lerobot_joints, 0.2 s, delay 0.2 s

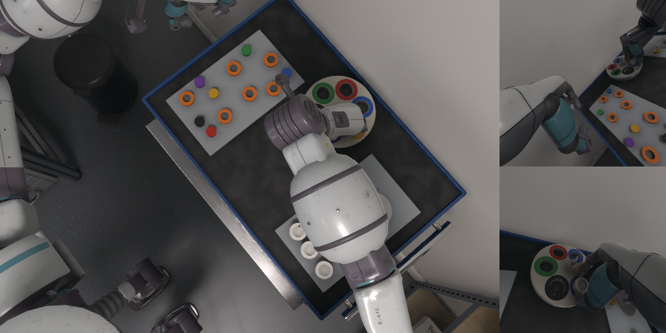R joints 135 20 -91 96 64 -100 101, 790 48 62, 0 0 -100, 89 -47 0, 34, tips 21 31 153, 34 85 155, 8 85 155. L joints 113 69 -46 107 86 -87 15, 697 391 194, 1 0 -100, -94 35 -1, 24, tips 24 -27 133, 25 -89 135, 8 -54 93. Torso joints 332. Base. Camera 486 -25 1042, 10 13 -99, 77 -63 0
{"right_j1.pos": 134.6, "right_j2.pos": 19.6, "right_j3.pos": -90.8, "right_j4.pos": 96.4, "right_j5.pos": 64.3, "right_j6.pos": -100.2, "right_j7.pos": 100.7, "right_grip.pos": 28, "right_thumb_x.pos": 21.3, "right_thumb_y.pos": 30.7, "right_thumb_z.pos": 153.0, "right_index_x.pos": 33.6, "right_index_y.pos": 84.9, "right_index_z.pos": 154.7, "right_middle_x.pos": 8.4, "right_middle_y.pos": 84.7, "right_middle_z.pos": 154.7, "left_j1.pos": 113.3, "left_j2.pos": 69.2, "left_j3.pos": -46.1, "left_j4.pos": 106.8, "left_j5.pos": 86.0, "left_j6.pos": -87.4, "left_j7.pos": 14.8, "left_grip.pos": 20, "left_thumb_x.pos": 23.8, "left_thumb_y.pos": -27.4, "left_thumb_z.pos": 133.0, "left_index_x.pos": 25.0, "left_index_y.pos": -88.8, "left_index_z.pos": 135.2, "left_middle_x.pos": 8.1, "left_middle_y.pos": -54.1, "left_middle_z.pos": 92.9, "t1.pos": 332.3, "forward.pos": 0.0, "left.pos": 0.0, "turn_left.pos": 0.0}

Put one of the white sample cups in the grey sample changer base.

{"right_j1.pos": 135.1, "right_j2.pos": 19.7, "right_j3.pos": -90.2, "right_j4.pos": 96.4, "right_j5.pos": 64.7, "right_j6.pos": -100.8, "right_j7.pos": 100.3, "right_grip.pos": 37, "right_thumb_x.pos": 21.2, "right_thumb_y.pos": 25.2, "right_thumb_z.pos": 153.0, "right_index_x.pos": 33.6, "right_index_y.pos": 90.9, "right_index_z.pos": 154.6, "right_middle_x.pos": 8.3, "right_middle_y.pos": 91.1, "right_middle_z.pos": 154.5, "left_j1.pos": 113.3, "left_j2.pos": 69.2, "left_j3.pos": -46.1, "left_j4.pos": 106.9, "left_j5.pos": 86.1, "left_j6.pos": -87.4, "left_j7.pos": 14.8, "left_grip.pos": 20, "left_thumb_x.pos": 23.7, "left_thumb_y.pos": -27.4, "left_thumb_z.pos": 132.9, "left_index_x.pos": 24.7, "left_index_y.pos": -88.6, "left_index_z.pos": 135.5, "left_middle_x.pos": 8.6, "left_middle_y.pos": -54.2, "left_middle_z.pos": 93.0, "t1.pos": 332.3, "forward.pos": 0.0, "left.pos": 0.1, "turn_left.pos": 0.0}
